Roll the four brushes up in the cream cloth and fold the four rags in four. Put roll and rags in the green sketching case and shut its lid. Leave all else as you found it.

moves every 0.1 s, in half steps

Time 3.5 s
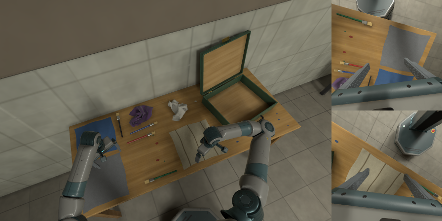C558 R551762338500600500427500432128e629723356 L413741328500600500427500432128e409685243

R499498497 L500498496
R499494497 L499494497
R499484497e497488501 L499484497e504488505
R501468498e497472501 L501468498e503472504
R502450496e497454501 L502450496e503456504
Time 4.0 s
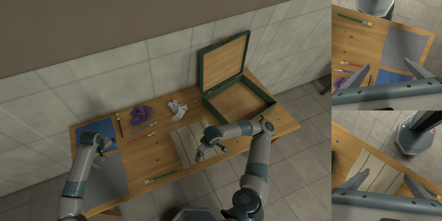C558 R551760338500600500427500432128e629721356 L413739328500600500427500432128e409682243

R502436496e495448502 L500436496e504446505
R500430496e494444503 L500432496e504442505
R499432497e494444503 L499432497e506442506
R499440497e496446503 L501442498e503448506
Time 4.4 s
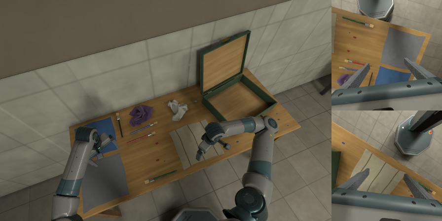C558 R551750338500600500427500432128e629712356 L413728328500600500427500432128e409673243

R499442497e496446503 L499442497e504448505
R499446497e497450501 L500446496e503452504
R499446497e497450501 L500444496e503450504
R499446497e497450501 L500446496e503448504
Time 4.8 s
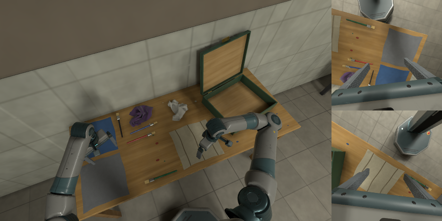C558 R551741338500600500427500432128e629703356 L413719328500600500427500432128e409664243

R499444497e497448501 L499446497e504448505
R499444497e497450501 L499446497e504450505
R502450496e500450500 L501452498e502454505
R502464496e501458498 L502464496e500462504
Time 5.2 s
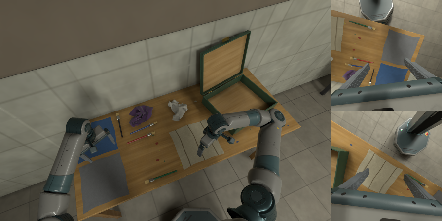C558 R551732338500600500427500432128e629694356 L413711328500600500427500432128e409655243

L500480496
R499492497
hold
hold
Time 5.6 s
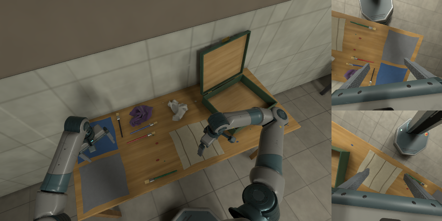C558 R551730338500600500427500432128e629691355 L413709328500600500427500432128e409652243

hold
L502496496
hold
B501497494
B505489481
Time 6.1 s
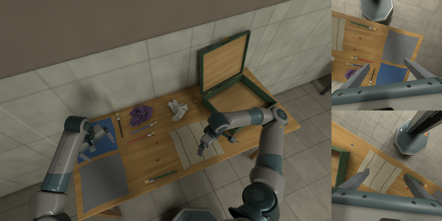C558 R552730338500600500427500432128e630691355 L413708329500600500427500432128e409652244

B509479466
B512471452
B513465441
B514460434
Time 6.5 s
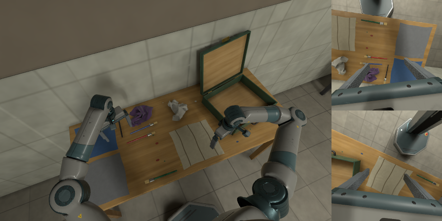C558 R575730348500600500418500443128e655691354 L437709358500600500418500443128e421652274

B515459432
B514462435
B513467442
B510473454
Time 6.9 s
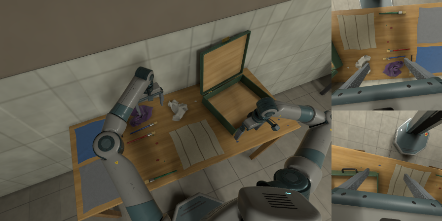C558 R611730356500600499409499460128e690690346 L477708392499600500409499460128e445652313

B507482468
B504492485
hold
hold
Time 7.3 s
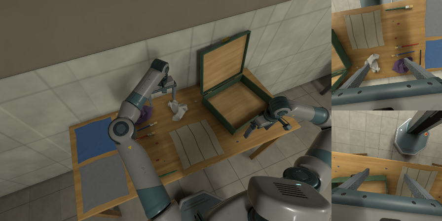C558 R622730356500600500406499465128e699691343 L490708400499600500406499465128e453652323

hold
hold
hold
hold
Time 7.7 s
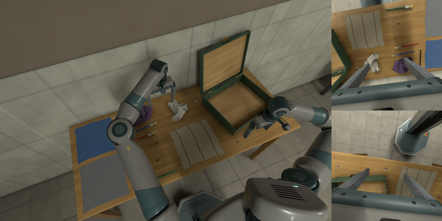C558 R621730356500600500406500465128e700691342 L490708400500600500406500465128e453652324

R497496496
hold
hold
hold
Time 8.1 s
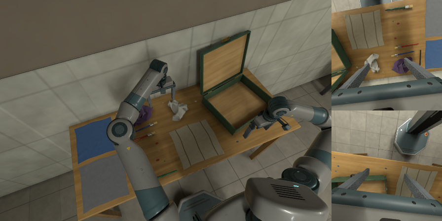C558 R621730356500600500406500465128e700691342 L489708400500600500406500465128e453652323

hold
hold
L490508492500508500496
L482518488500518500489
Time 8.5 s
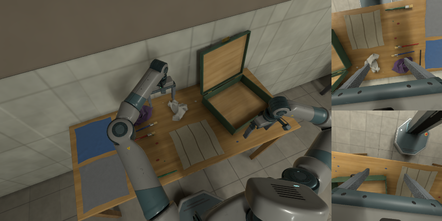C558 R621730356500600500406500465128e700690342 L489709400500600500406500466124e453652323

L473532483500530500500
L466540479500538500493
L461544479500542500500
L461546476500544500493
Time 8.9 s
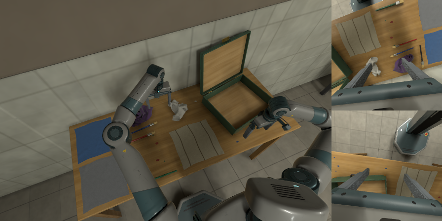C558 R621730356500600500406500465128e700690342 L484715397500600500401500484110e447656321

L461548476501544498500
L460548478501546498493
L461548476500546500500
L460548478500546500493e469528481
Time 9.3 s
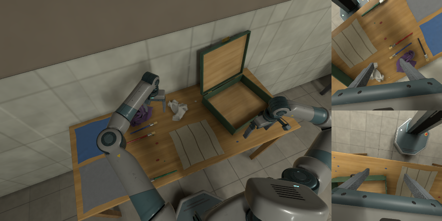C558 R621730356500600500406500465128e700690342 L478723394500600500401500511096e441662317

L460548478500544500500e470522479
L461548476500544500493e470528479
L461546476500544500500e472530480
L461548476500546500493e471532477
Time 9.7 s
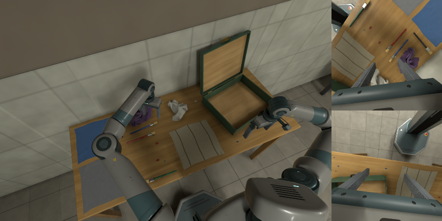C558 R621730356500600500406500465128e700690342 L472731391500600500407500536082e435666313

L460548478500546500500
L460548478500544500493
L460548478500544500500
L461548476500544500493
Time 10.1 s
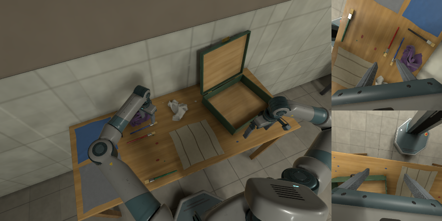C558 R621730356500600500406500465128e700691342 L465739387500600500419500559068e430671309

L459548475500546500500
L461548476500546500492
L461548476500546500500
L460548478500544500493
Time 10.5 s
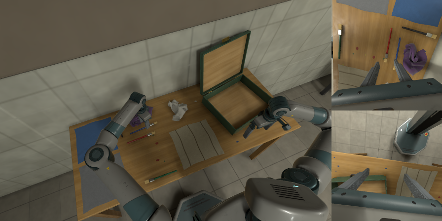C558 R621730356500600500406500465128e700691342 L459748384500600500437500578053e426676305

L460548478500544500500e482524479
L461550479501542498500e482522479
L468558483503536499500
L476572485500526500500
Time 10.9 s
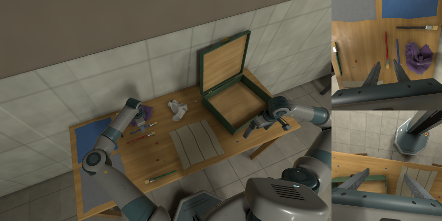C558 R621730356500600500406500465128e700690342 L452756381500600500458500591046e423680301

L487582491
L494588494500506500497
L499582497502502501497
L499570497
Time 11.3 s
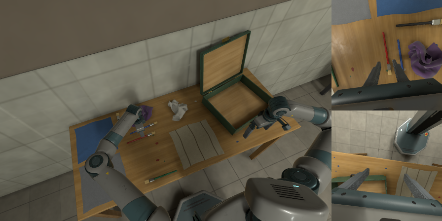C558 R621730356500600500406500465128e700690342 L451770380500600500464500593043e423687301

L499544497
L499522497
hold
hold
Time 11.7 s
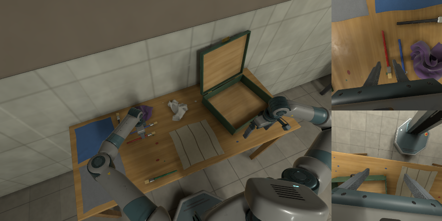C558 R621730356500600500406500465128e700690342 L451776380500600500464500593043e424691301

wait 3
L497496496
L498496495
hold
hold
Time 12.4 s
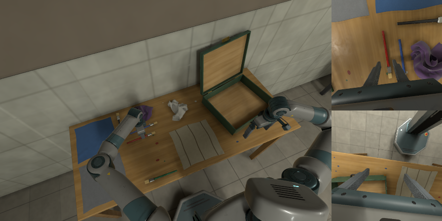C558 R621730356500600500406500465128e700690342 L451776380500600500464500593043e423691300

hold
L500510500500500500497
L500522500500500500493e511508513
L501540503
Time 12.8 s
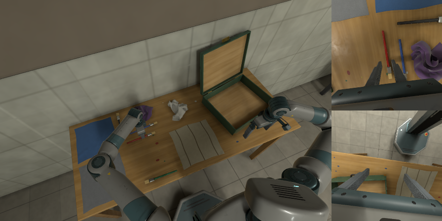C558 R621730356500600500406500465128e700690342 L451778380500600500464500593036e424691301

L501550503500502500500
L501552503
L500546500
L500534500500500500500
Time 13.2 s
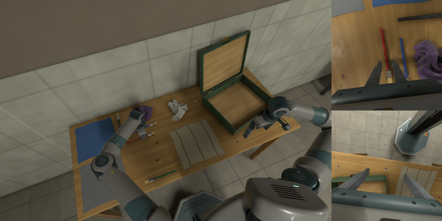C558 R621730356500600500406500465128e700690342 L451786381500600500464500593036e426695302

L498520499500500500497
L499510497
hold
hold
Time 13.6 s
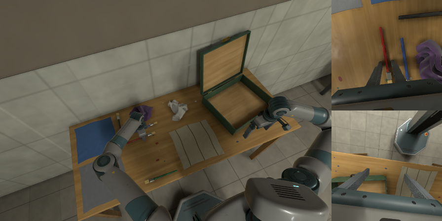C558 R621730356500600500406500465128e700690342 L451789381500600500464500593033e427697303

hold
hold
L499500497500500500493
hold
L499500497500500500493
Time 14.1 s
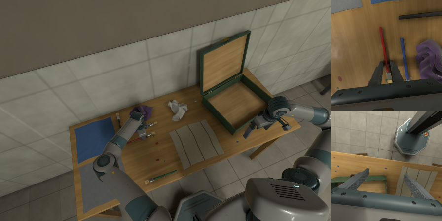C558 R621730356500600500406500465128e700690342 L451789381500600500464500593019e427697303

hold
L499500497500500500493
hold
L499500497500500500496
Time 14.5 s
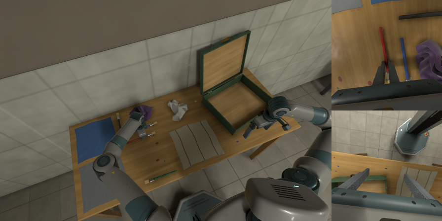C558 R621730356500600500406500465128e700690342 L451789381500600500464500593011e427697303

hold
L499500497500500500496
hold
hold
L499500497500500500504
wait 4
L502492496
L504480497
L506462497
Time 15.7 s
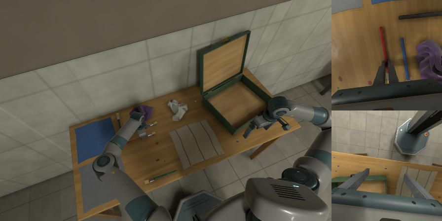C558 R621730356500600500406500465128e700690342 L451788381500600500464500593010e426697302

L509444496
L516436495
L526438498
L549452497e512474520
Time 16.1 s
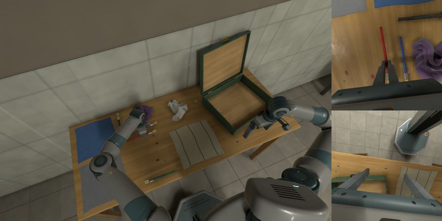C558 R621730356500600500406500465128e700690342 L454779380500600500464500593010e425692302

L574468497e521482528
L598480499e533492536
L615490499e542500544
L624494499e549504548
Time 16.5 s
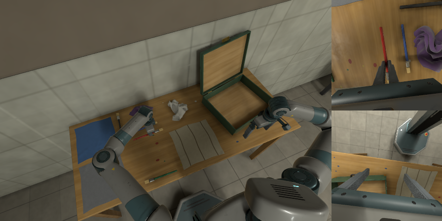C558 R621730356500600500406500465128e700690342 L468775381500600500464500593010e429690307

L626498499e556508551
L626498499e559508551
L626498499499502497500e563510551
L626498499e568508551
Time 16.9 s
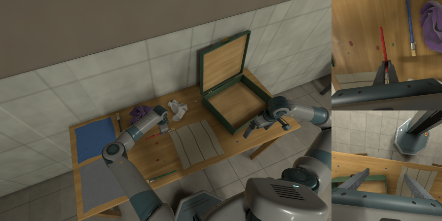C558 R621730356500600500406500465128e700691342 L489775381500600500465500593010e438691315

L626498499
L626498499
L626498499
L628498500
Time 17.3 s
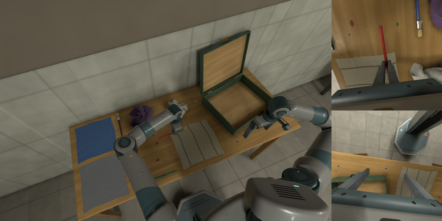C558 R621730356500600500406500465128e700690342 L510775382500600499465501594010e450692323

L626498499
L622502498e591506543
L616508497
L599522495
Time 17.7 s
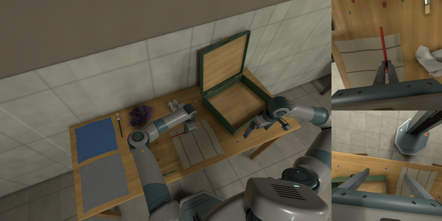C558 R621730356500600500406500465128e700691342 L530775382500600499465501594010e464693330

L582534492
L562544491
L546544491
L529540493
